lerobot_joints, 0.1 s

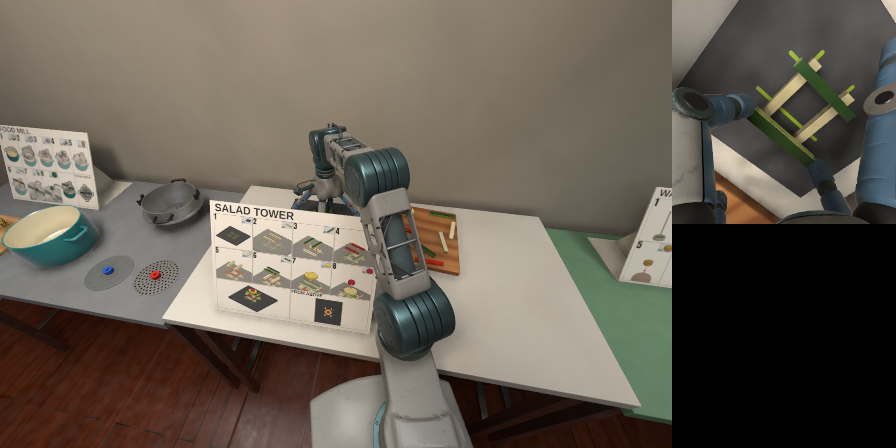R joints 4 -19 37 73 0 70 33, 677 108 65, 0 0 -100, 95 -31 0, 80, tips 0 -50 157, 114 0 147, 0 50 157, -107 0 151. Torso joints 595. Base. Camera 21 154 670, 70 -8 -71, -12 -99 0
{"j1.pos": 4.4, "j2.pos": -19.4, "j3.pos": 37.3, "j4.pos": 73.2, "j5.pos": 0.1, "j6.pos": 69.8, "j7.pos": 32.8, "grip.pos": 50, "thumb_x.pos": 0.0, "thumb_y.pos": -49.6, "thumb_z.pos": 157.1, "index_x.pos": 113.9, "index_y.pos": 0.0, "index_z.pos": 146.8, "middle_x.pos": 0.0, "middle_y.pos": 49.7, "middle_z.pos": 157.4, "ring_x.pos": -106.8, "ring_y.pos": 0.0, "ring_z.pos": 150.6, "t1.pos": 595.1, "forward.pos": 0.0, "left.pos": 0.0, "turn_left.pos": 0.0}

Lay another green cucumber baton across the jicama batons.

{"j1.pos": 4.0, "j2.pos": -19.5, "j3.pos": 39.5, "j4.pos": 73.3, "j5.pos": 0.5, "j6.pos": 67.1, "j7.pos": 32.6, "grip.pos": 41, "thumb_x.pos": 0.0, "thumb_y.pos": -45.1, "thumb_z.pos": 156.5, "index_x.pos": 113.7, "index_y.pos": 0.0, "index_z.pos": 146.7, "middle_x.pos": 0.0, "middle_y.pos": 42.7, "middle_z.pos": 156.4, "ring_x.pos": -106.9, "ring_y.pos": 0.0, "ring_z.pos": 150.5, "t1.pos": 595.1, "forward.pos": 0.0, "left.pos": 0.0, "turn_left.pos": 0.0}
